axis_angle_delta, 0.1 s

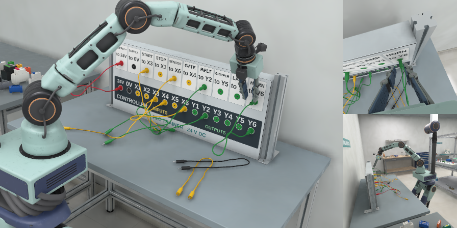R 618 -412 274, 50 -1 -87, -4 -100 -1, 28. Base. Camera -715 -863 796, 79 46 -41, 52 -85 6

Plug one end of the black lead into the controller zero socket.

position: -2.2 1.4 1.7; rotation: 0.00 0.13 0.99 7.8
base: 0.0 0.0 0.0
